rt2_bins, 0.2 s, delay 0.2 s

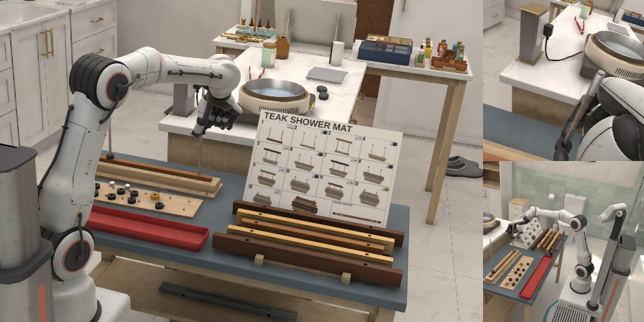R 703 -86 188, 2 34 -94, 100 -8 -1, 7, tips 25 45 154, 26 84 156, 9 64 89, -14 61 79, -32 59 72. Base. Camera -881 -625 856, 88 23 -41, 28 -96 7

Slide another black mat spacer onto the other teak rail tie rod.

0 128 128 95 128 128 128 255 128 128 128 128 128 128 128 128 128 128 128 128 128 128 128 128 128 128
